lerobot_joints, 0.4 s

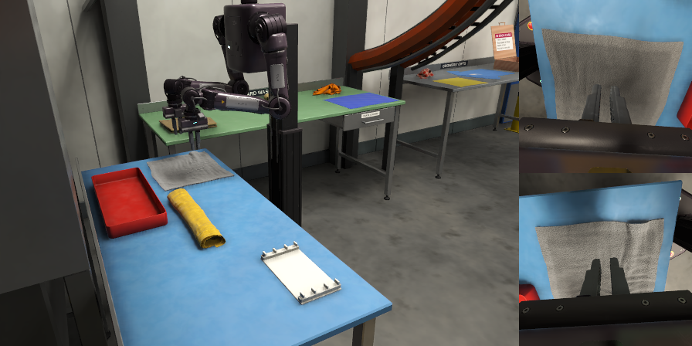R joints -9 -7 -6 111 -33 -104 127, 385 -127 142, 0 0 -100, -100 1 0, 12. L joints -6 7 -24 111 17 -103 98, 386 123 142, 0 0 -100, 100 -1 0, 12. Torso joints 890. Base. Camera 860 1661 677, -41 -83 -39, -89 46 -3
{"right_j1.pos": -9.3, "right_j2.pos": -6.8, "right_j3.pos": -5.6, "right_j4.pos": 110.8, "right_j5.pos": -32.9, "right_j6.pos": -104.1, "right_j7.pos": 127.1, "right_grip.pos": 11, "left_j1.pos": -6.1, "left_j2.pos": 7.1, "left_j3.pos": -24.1, "left_j4.pos": 111.2, "left_j5.pos": 17.2, "left_j6.pos": -103.2, "left_j7.pos": 97.6, "left_grip.pos": 11, "t1.pos": 889.9, "forward.pos": 0.0, "left.pos": 0.0, "turn_left.pos": 0.0}

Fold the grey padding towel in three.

{"right_j1.pos": -18.7, "right_j2.pos": 1.9, "right_j3.pos": -12.8, "right_j4.pos": 112.6, "right_j5.pos": -31.7, "right_j6.pos": -94.6, "right_j7.pos": 135.3, "right_grip.pos": 40, "left_j1.pos": -17.2, "left_j2.pos": 9.7, "left_j3.pos": -24.8, "left_j4.pos": 113.4, "left_j5.pos": 18.7, "left_j6.pos": -94.0, "left_j7.pos": 96.9, "left_grip.pos": 40, "t1.pos": 889.9, "forward.pos": 0.0, "left.pos": -0.2, "turn_left.pos": 0.0}
